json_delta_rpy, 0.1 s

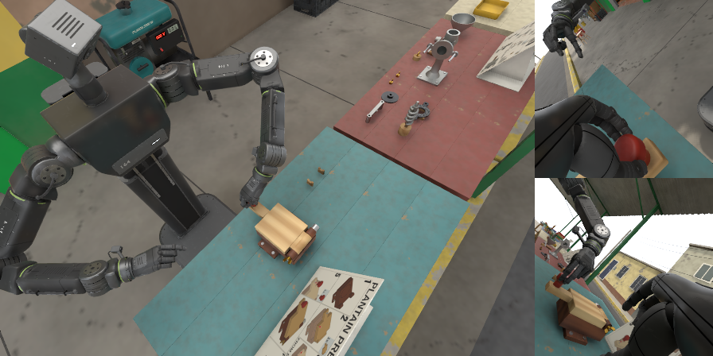R 429 -136 175, 31 59 -74, 35 66 67, 37, tips 13 5 105, 13 73 106, 5 37 62, -8 34 56, -18 33 50. L 445 152 115, 0 1 -100, 12 99 1, 28, tips 16 -19 104, 19 -59 105, 5 -59 105, -9 -36 47, -18 -35 43. Base. Camera 833 -83 923, -42 35 -84, 74 67 -9

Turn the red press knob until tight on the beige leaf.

{"left": {"position": {"x": -0.5, "y": -0.1, "z": 0.1}, "rotation": {"roll": -0.1, "pitch": 0.0, "yaw": -0.2}, "grip": 0.38, "thumb": {"thumb_x": 0.5, "thumb_y": 1.3, "thumb_z": 0.1}, "index": {"index_x": 0.5, "index_y": -2.1, "index_z": 0.0}, "middle": {"middle_x": 0.3, "middle_y": -2.0, "middle_z": 0.1}}}
